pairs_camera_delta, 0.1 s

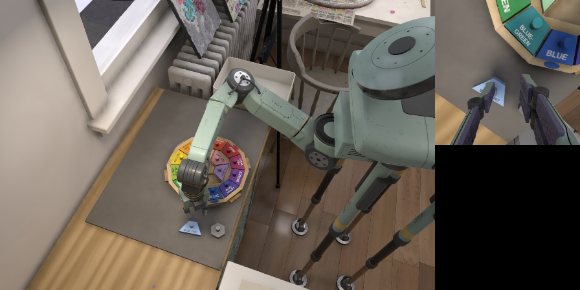R -73 220 1181, -1 58 82, 92 -32 24, 38. Base. Camera 1172, 2 -58 -82

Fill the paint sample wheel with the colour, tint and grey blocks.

position x=-12 y=+28 z=-7 rotation rx=-0.2 ry=-0.9 rz=-0.6 | base forward=+0 left=+0 turn_left=+0.0
